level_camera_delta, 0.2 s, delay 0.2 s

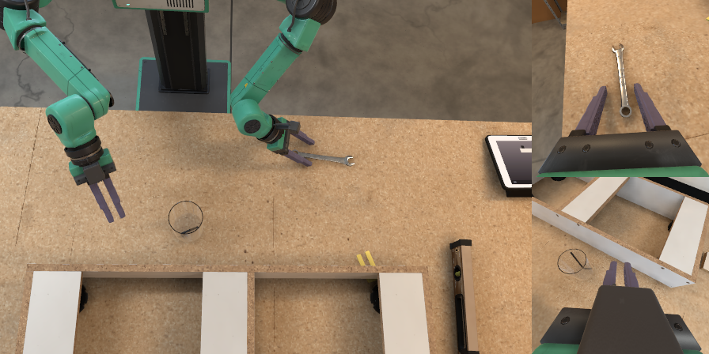R -225 1076 260, 30 69 -65, -91 0 -42, 13. L 225 1266 486, 74 67 -10, -14 0 -99, 50. Camera 1281, 8 95 31, 100 -9 0

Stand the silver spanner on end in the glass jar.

R500500500500500500500 L497500493500497500500
